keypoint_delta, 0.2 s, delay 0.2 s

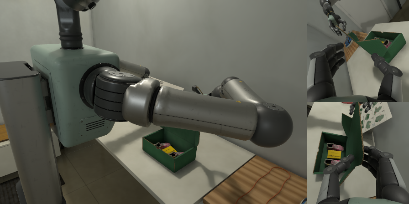R 210 413 923, -28 62 74, 68 -41 60, 17, tips 0 -18 145, 23 16 146, 0 16 147, -23 16 147. L 49 460 1154, 41 21 -89, -61 78 -10, 70, tips 0 44 145, 23 -43 147, 0 -43 147, -23 -43 147. Base. Camera 702, 1 38 93, 100 -2 0

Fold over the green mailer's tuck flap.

R460529464551468546539433535t500500500i500500501m500500500r500500500 L501501500496503500502496501t500500500i500500500m500500500r500500500 B500500500
